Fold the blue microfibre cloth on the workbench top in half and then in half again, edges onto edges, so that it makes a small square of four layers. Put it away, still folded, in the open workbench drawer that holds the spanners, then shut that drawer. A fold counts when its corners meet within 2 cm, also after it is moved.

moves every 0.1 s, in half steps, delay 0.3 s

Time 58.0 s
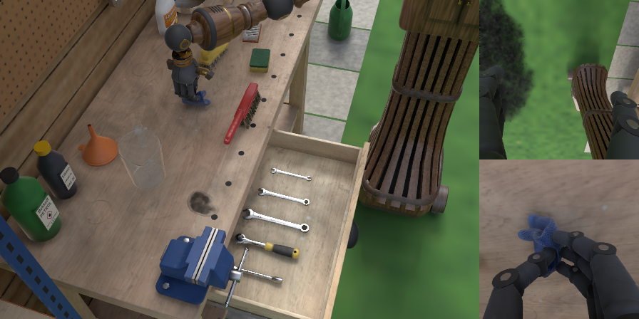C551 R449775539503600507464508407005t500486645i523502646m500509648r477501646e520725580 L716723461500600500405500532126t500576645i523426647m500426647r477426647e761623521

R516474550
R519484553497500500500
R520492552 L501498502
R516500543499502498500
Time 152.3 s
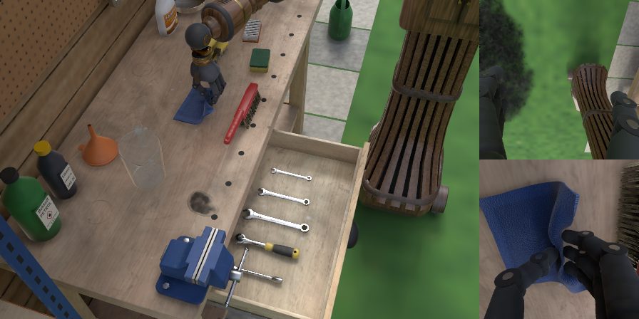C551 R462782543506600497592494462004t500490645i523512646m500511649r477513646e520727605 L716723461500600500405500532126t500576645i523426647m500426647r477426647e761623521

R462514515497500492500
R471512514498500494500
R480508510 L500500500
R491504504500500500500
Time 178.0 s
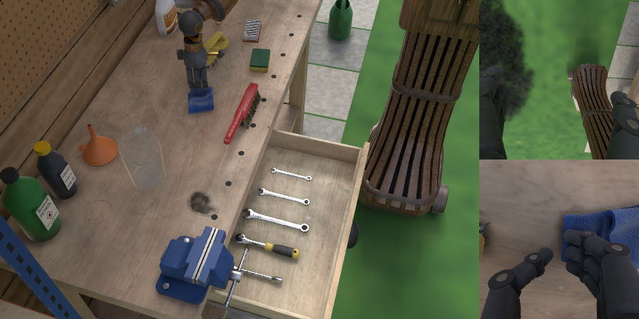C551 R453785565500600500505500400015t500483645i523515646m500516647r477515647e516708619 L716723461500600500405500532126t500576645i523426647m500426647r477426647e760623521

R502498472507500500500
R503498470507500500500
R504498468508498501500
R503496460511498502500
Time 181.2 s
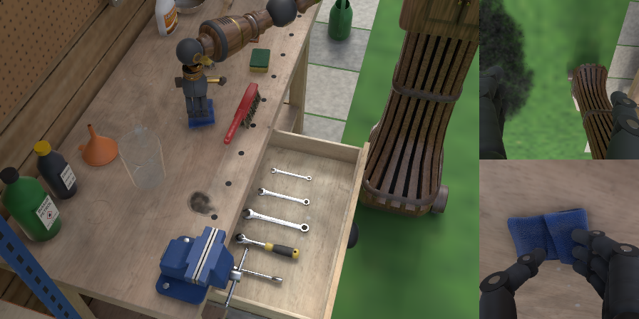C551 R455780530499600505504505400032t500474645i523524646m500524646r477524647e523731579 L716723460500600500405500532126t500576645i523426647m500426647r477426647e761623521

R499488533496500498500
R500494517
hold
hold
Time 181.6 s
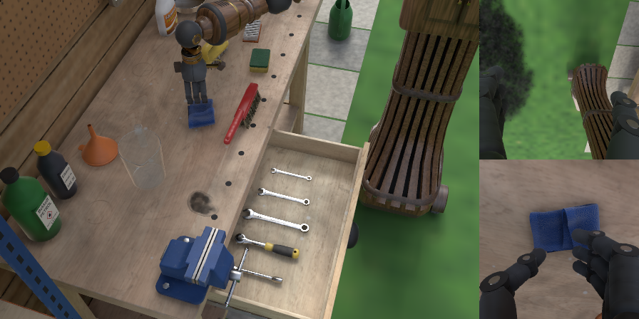C551 R455774537499600501504501400032t500474645i523524646m500524646r477524647e520728591 L716723461500600500405500532126t500576645i523426647m500426647r477426647e761623521

R500498500
R499500498497500500500
R499510488493500500500
R502522476486500501500
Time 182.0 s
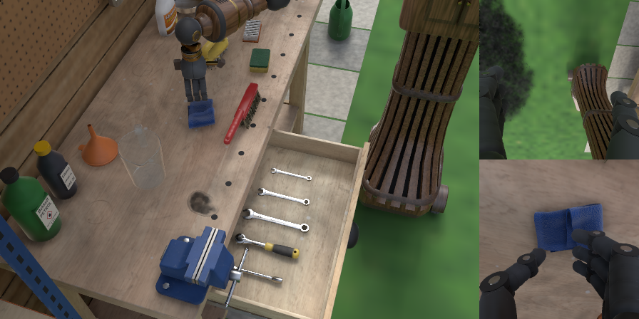C551 R455773539500600500504500400032t500474645i523524646m500524646r477524647e519727594 L716723460500600500405500532126t500576645i523426647m500426647r477426647e761623521

R503528466480500500500
R502530462479500498500
R503528466479500498500
R503526473483500500500
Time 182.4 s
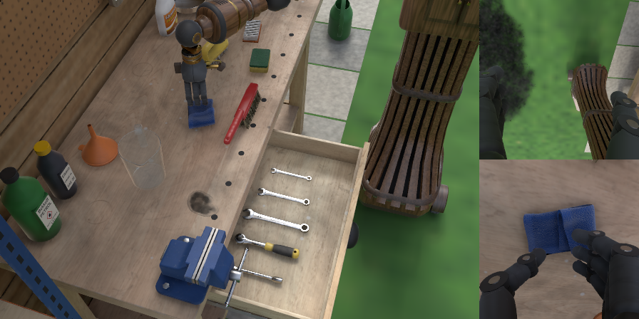C551 R455777535500600493504493400032t500474645i523524646m500524646r477524647e519727595 L716723461500600500405500532126t500576645i523426647m500426647r477426647e761623521

R499526486
R500526493497500500500
R500526497
R502526499
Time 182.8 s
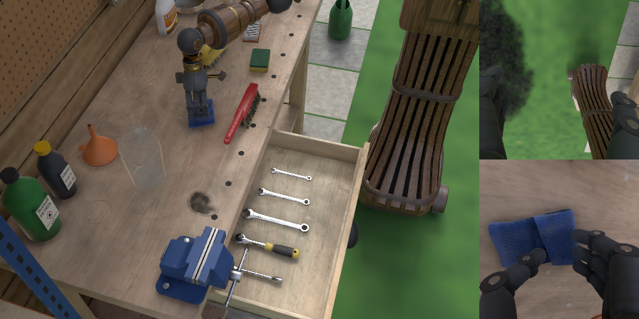C551 R455782529501598480505480402032t500474645i523524646m500524646r477524647e521730595 L716723461500600500405500532126t500576645i523426647m500426647r477426647e761623521

R500516500
hold
hold
R500504500
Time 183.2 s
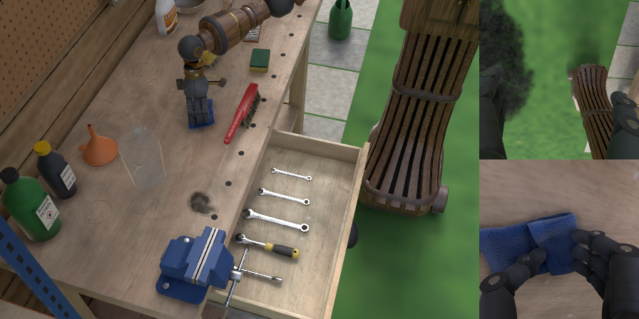C551 R455788527501598479505479402032t500474645i523524646m500524646r477524647e522732593 L716723461500600500405500532126t500576645i523426647m500426647r477426647e761623521

Rt500494501i500505500m500504500r500504500
R500502497503500500500t500484500i500513500m500513500r500513500
R501502494506500501500t500472499i500521500m500521500r500521500
R501504492506500501500t500460498i500526500m500526500r500526500
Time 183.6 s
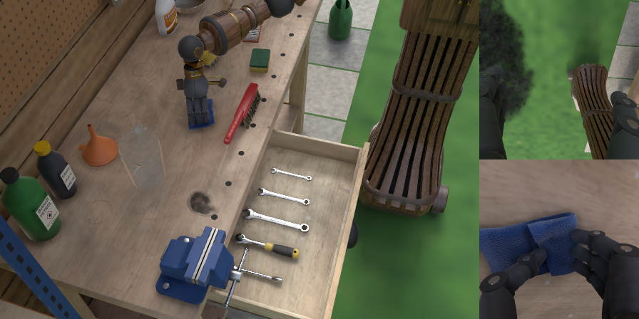C551 R455788528501598479505479402032t500475644i523524646m500524646r477524647e522732592 L716723461500600500405500532126t500576645i523426647m500426647r477426647e761623521

R501504492504500499500t500453494i500528500m500526500r500527500
R501506494504500499500t500458493m500520500r500520500
R499508496504500499500t500467491
R499508496t500481493
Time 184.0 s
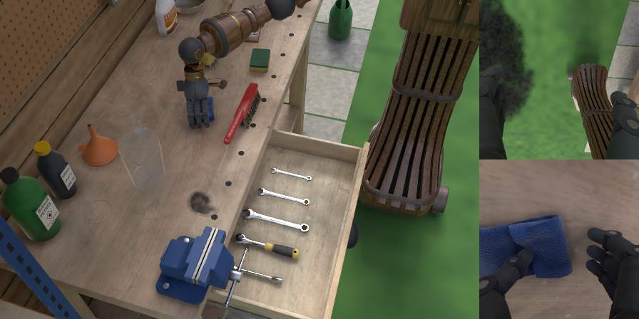C551 R455788526500598482505482402076t500453645i523547647m500547647r477547647e522733590 L716723461500600500405500532126t500576645i523426647m500426647r477426647e761623521

R499508496502500499500t500492496
R499504496503500500500t500499500
R500502493t500504503
R501502492500500500500t500508505
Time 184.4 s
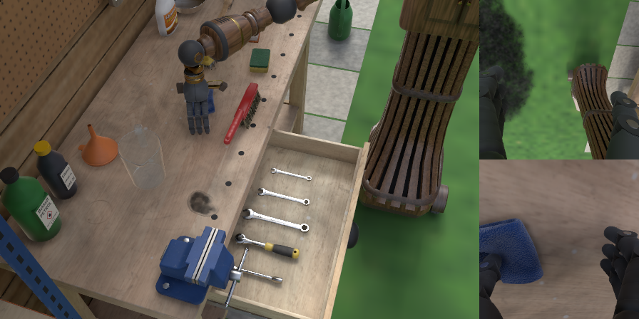C551 R455788525500599486505486401126t500418638i523562647m500562647r477562647e523733585 L716723461500600500405500532126t500576645i523426647m500426647r477426647e761623521

R500502493502500499500t500512506
R499502491t500515507
R500502490500500500500t500516506
R501502492501500502500t500516506
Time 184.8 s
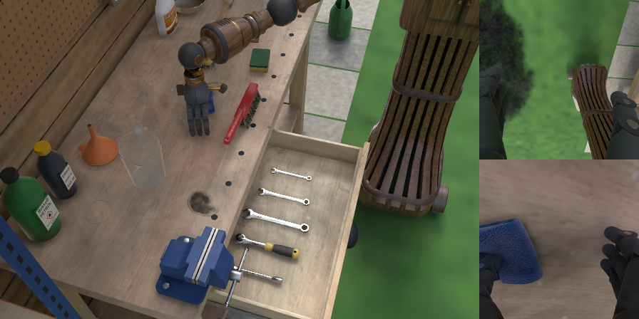C551 R455788524500599488504488401126t500418638i523562647m500562647r477562647e523733582 L716723461500600500405500532126t500576645i523426647m500426647r477426647e761623521

R501504492t500515504
R500506490500500500500t500514503
R500506490502500499500t500512502
R500506490
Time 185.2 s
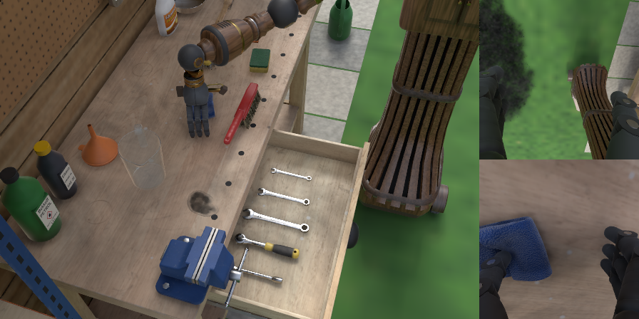C551 R455788522500600491504491401114t500431644i523562647m500562647r477562647e524733579 L716723461500600500405500532126t500576645i523426647m500426647r477426647e761623521

R501506492
R501504492500500500500
R500504490t500504501
R500504490
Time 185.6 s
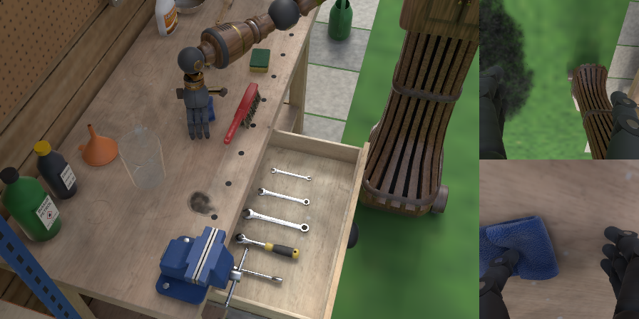C551 R455788521500600493504493400105t500439646i523562647m500562647r477562647e524732576 L716723461500600500405500532126t500576645i523426647m500426647r477426647e761623521

R499504491500500500500t500502501
R499504491t500501500
R501504492t500501500
R501506494t500500499
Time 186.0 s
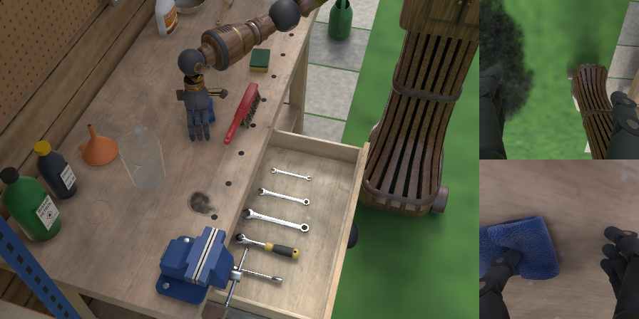C551 R455788519500600494504494400105t500440646i523562647m500562647r477562647e525732574 L716723461500600500405500532126t500576645i523426647m500426647r477426647e761623521

hold
R500504497499500498500t500501500
Rt500500501
Rt500500501
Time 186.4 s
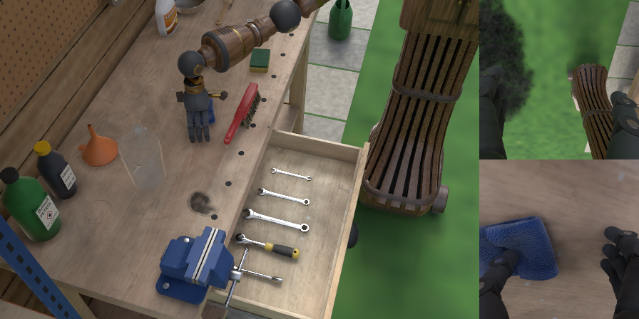C551 R455788518500600494504494400106t500438645i523562647m500562647r477562647e525731571 L716723461500600500405500532126t500576645i523426647m500426647r477426647e761623521

hold
R500500500t500505500i500496500m500497500r500497500
R500484500t500512500i500488500m500489500r500490500
R498468501r500490500
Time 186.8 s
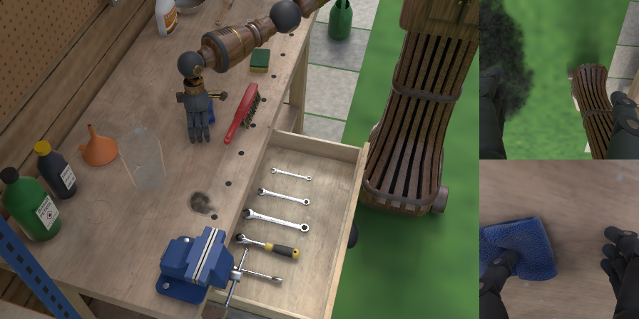C551 R456789518500600495504495400107t500437645i523562647m500562647r477562647e525731571 L716723461500600500405500532126t500576645i523426647m500426647r477426647e761623521

R499464506i500488500m500489500r500490500
R500470510t500505500i500488500m500489500r500490500
R500482520497500500500t500504500i500488500m500489500r500489500
R497492527496500501500t500505500i500488500m500489500r500489500
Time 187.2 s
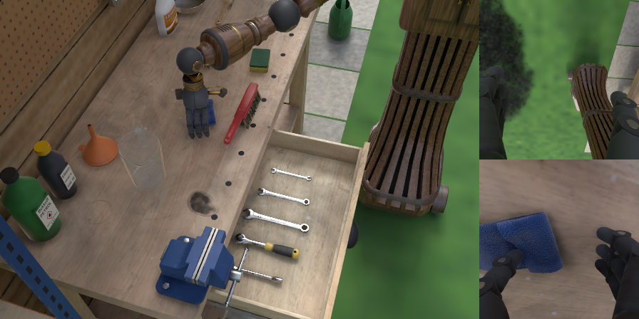C551 R455784518500600494504494400089t500446645i523552647m500553647r477553647e525730572 L716723461500600500405500532126t500576645i523426647m500426647r477426647e761623521

R498498528494500499500t500508500i500495500m500489500r500489500
R497500530494500499500t500509500i500495500m500495500r500495500
R498500531494500499500t500509500i500496500m500495500r500495500
R499500530494500499500t500509500r500496500
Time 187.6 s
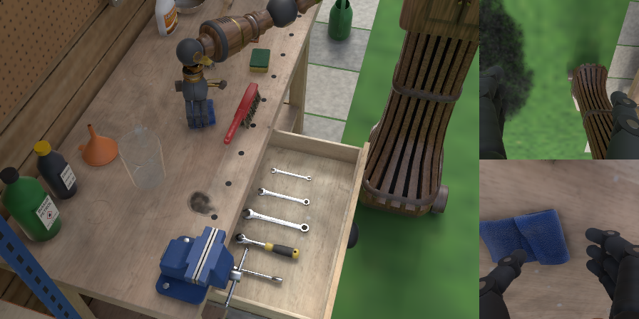C551 R455781522500600492504492400073t500450645i523539647m500541647r477542647e523731578 L716723461500600500405500532126t500576645i523426647m500426647r477426647e761623521

R499498530t500502499m500497499r500497499
R498500531496500501500t500512498i500492499m500491499r500491499
R498502531494500499500t500502500i500499500m500499500r500499500
R497502530494500499500t500513498i500494499m500494499r500494499
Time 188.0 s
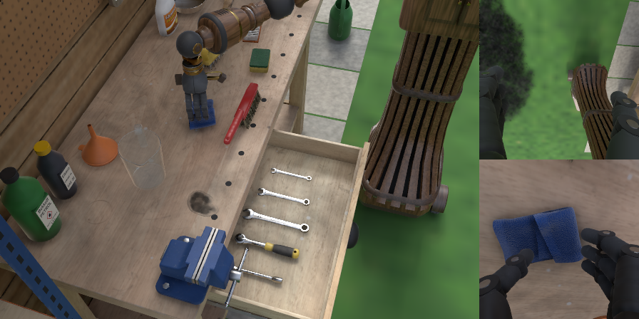C551 R455781528500599488504488401059t500459645i523535647m500535647r477536647e521730588 L716723461500600500405500532126t500576645i523426647m500426647r477426647e761623521

R499506523t500500501i500503500m500503500r500503500
R499512516497500500500m500503500
R500520507
R501524504t500498500
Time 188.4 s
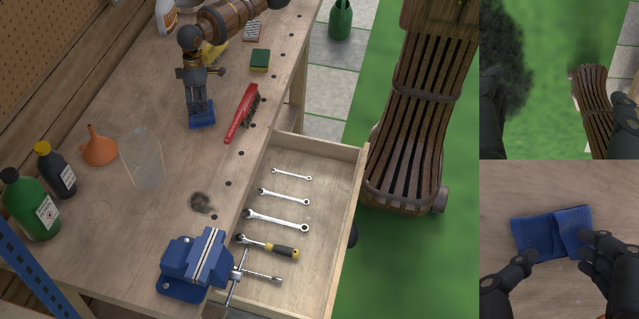C551 R454781535500599485505485401045t500467644i523530646m500530646r477531646e520728598 L716723461500600500405500532126t500576645i523426647m500426647r477426647e761623521

R501526502
R500524500
R500514500
hold
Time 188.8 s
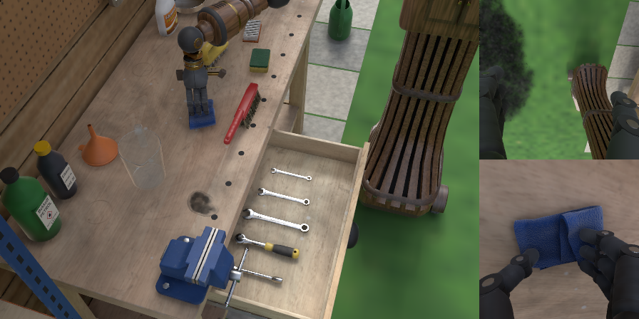C551 R455786536501599484505484401051t500465645i523533646m500533646r477534646e520729600 L716723461500600500405500532126t500576645i523426647m500426647r477426647e761623521

hold
Rt500499500
hold
hold
R500502500
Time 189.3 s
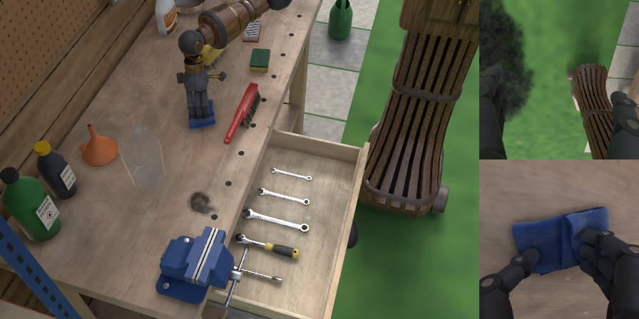C551 R455788536501599484505484401051t500465645i523533646m500534646r477534646e521730599 L716723461500600500405500532126t500576645i523426647m500426647r477426647e761623521

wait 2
R500502500503500500500t500494500i500505500m500504500r500504500
R500500497504500499500t500484500i500513500m500513500r500513500
R502500499504500499500t500472499i500521500m500521500r500523500
R500502500t500464497i500526500m500528500r500531499
R500500500503500500500t500460493i500527499m500528499r500538495
R500500500t500473494i500519499m500518499r500520498
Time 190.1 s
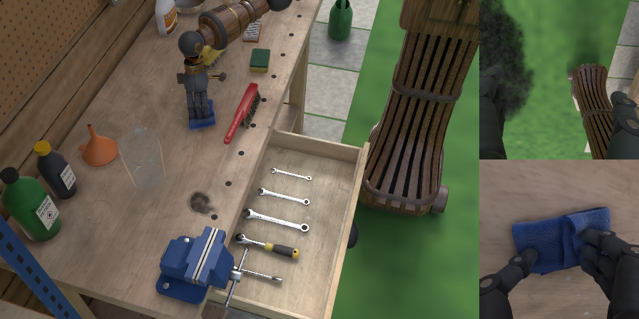C551 R455788536501599486505486401058t500461645i523537646m500537646r477537646e521730598 L716723461500600500405500532126t500576645i523426647m500426647r477426647e761623521

R500500500503500500500t500491499i500510500r500506500
Rt500503503m500502500r500495502
R500498500503500500500t500507504
Rt500506503
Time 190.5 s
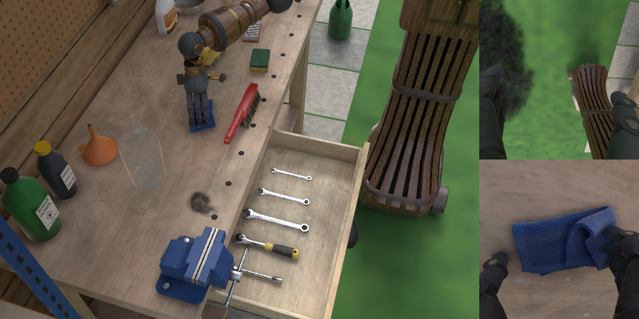C551 R455789536501599487505487401122t500426643i523564647m500566647r477572645e521731597 L716723461500600500405500532126t500576645i523426647m500426647r477426647e761623521

hold
R501500502503500500500t500502501
hold
hold
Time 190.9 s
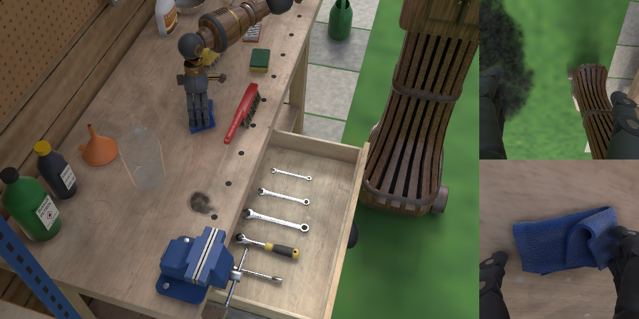C551 R455789536501599489505489401126t500425644i523571647m500570646r477571646e521731596 L716723461500600500405500532126t500576645i523426647m500426647r477426647e761623521

R500500500502500499500
R500500500503500500500
hold
R501500502503500500500
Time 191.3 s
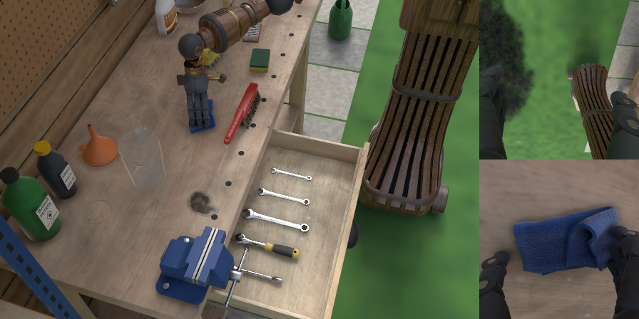C551 R455789536500600491505491401125t500427645i523571647m500570646r477571646e521731595 L716723461500600500405500532126t500576645i523426647m500426647r477426647e761623521

hold
hold
R498500501503500500500
hold
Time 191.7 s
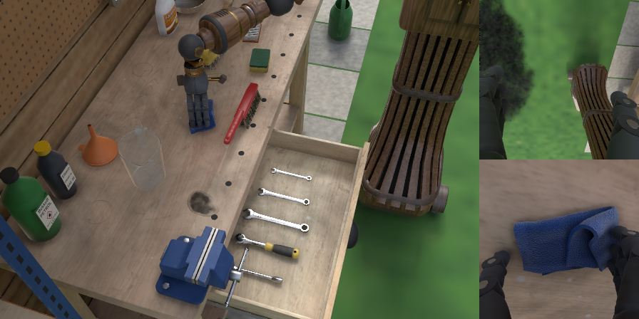C551 R455789536500600493505493400125t500427645i523571647m500570646r477571646e522732594 L716723461500600500405500532126t500576645i523426647m500426647r477426647e761623521

hold
hold
R501500502502500499500
hold
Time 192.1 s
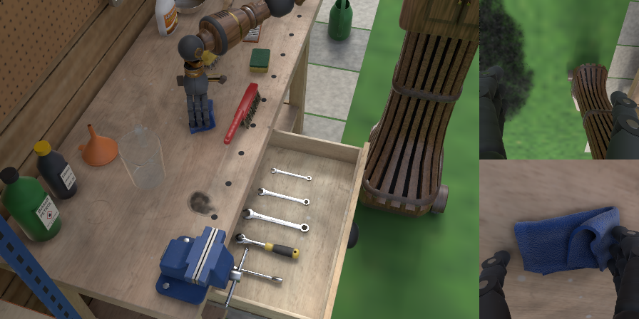C551 R455789536500600494505494400125t500427645i523571647m500570646r477571646e522732593 L716723461500600500405500532126t500576645i523426647m500426647r477426647e761623521

hold
R500498500501500502500
hold
hold
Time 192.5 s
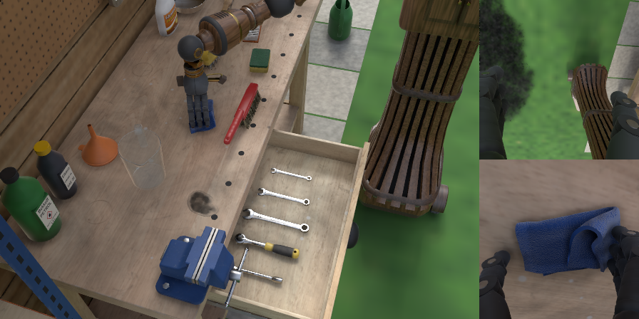C551 R455789536501600495505495400125t500427645i523571647m500570646r477571646e522732592 L716723461500600500405500532126t500576645i523426647m500426647r477426647e761623521

hold
R499498496503500500500t500508500i500492500m500491500r500491500
R501496492504500499500t500512500i500488500m500487500r500487500
R502496489504500499500t500511500i500489500m500488500r500488500
